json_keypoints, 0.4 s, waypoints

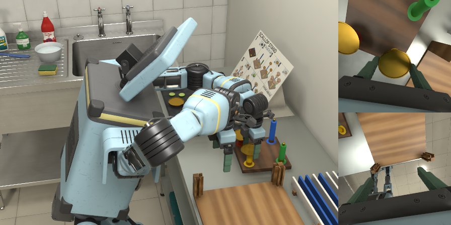R 333 -274 1190, 0 0 -100, 0 -100 0, 110. L 534 -29 996, 0 0 -100, 13 -99 0, 75. Base. Camera -22 -1336 2092, 15 82 -55, 98 -19 -1
{"right": {"points": [333.5, -274.3, 1309.9, 333.3, -209.5, 1189.8, 333.5, -339.5, 1190.0]}, "left": {"points": [534.0, -28.4, 1115.9, 540.2, -75.8, 996.1, 528.0, 18.3, 995.8]}, "base": [0.0, 0.0, 0.000]}

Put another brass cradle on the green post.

{"right": {"points": [333.5, -274.3, 1310.0, 333.4, -209.5, 1190.0, 333.5, -339.5, 1190.1]}, "left": {"points": [534.0, -28.5, 1115.9, 540.9, -81.3, 996.1, 527.2, 23.8, 995.8]}}
